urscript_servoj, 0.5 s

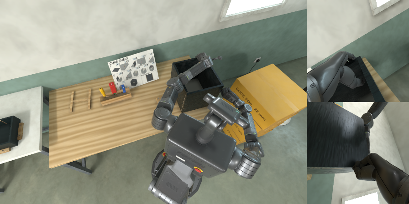R joints 40 21 -43 66 -32 49 13, 590 -6 999, 76 64 -10, -53 70 48, 0, tips 35 68 97, 20 42 63, 6 40 64, -10 38 59, -22 37 55. L joints 70 14 -51 49 8 -69 75, 752 236 1024, 34 0 -94, -71 -65 -26, 51, tips 15 -16 124, 21 -83 125, 4 -81 126, -13 -80 122, -28 -85 109. Torso joints 359. Base. Camera -312 57 2033, 43 28 -86, 52 -85 -2
servoj([0.6976, 0.3669, -0.7484, 1.1545, -0.5584, 0.8490, 0.2240]) # right
rq_move(255) # right
set_thumb([0.035, 0.068, 0.097]) # right
set_index([0.020, 0.042, 0.063]) # right
set_middle([0.006, 0.040, 0.064]) # right
set_ring([-0.010, 0.038, 0.059]) # right
set_little([-0.022, 0.037, 0.055]) # right
servoj([1.2204, 0.2486, -0.8923, 0.8586, 0.1415, -1.1979, 1.3078]) # left
rq_move(119) # left
set_thumb([0.015, -0.016, 0.124]) # left
set_index([0.021, -0.083, 0.125]) # left
set_middle([0.004, -0.081, 0.126]) # left
set_ring([-0.013, -0.080, 0.122]) # left
set_little([-0.028, -0.085, 0.109]) # left
set_torso([0.359])
set_base([0.000, 0.000, 0.0000])

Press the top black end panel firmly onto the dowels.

servoj([0.7064, 0.3284, -0.7445, 1.1405, -0.5612, 0.8082, 0.2088]) # right
set_thumb([0.031, 0.056, 0.113]) # right
set_ring([-0.010, 0.037, 0.060]) # right
servoj([1.2043, 0.2351, -0.9090, 0.9042, 0.1147, -1.2283, 1.3527]) # left
rq_move(166) # left
set_thumb([0.015, -0.016, 0.125]) # left
set_index([0.021, -0.051, 0.119]) # left
set_middle([0.005, -0.069, 0.123]) # left
set_ring([-0.012, -0.075, 0.121]) # left
set_little([-0.027, -0.069, 0.110]) # left
set_base([0.000, 0.000, 0.0004])
